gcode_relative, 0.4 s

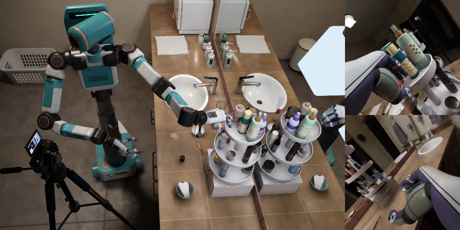R 483 166 263, -17 94 -29, 99 16 -5, 63, tips 15 8 122, 21 87 123, 4 87 123, -12 87 119, -27 88 105. L 647 571 541, -1 55 -84, 2 -84 -55, 25, tips 15 -28 122, 24 -67 123, 6 -67 123, -8 -31 78, -18 -32 70. Camera 1401 96 1602, -63 18 -76, 23 97 4

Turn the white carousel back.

T1 G91 G1 X0.0 Y-0.1 Z0.0 A0.0 B0.0 C0.0 S63.5
T2 G91 G1 X-0.6 Y2.2 Z-2.2 A0.0 B0.0 C0.0 S24.3
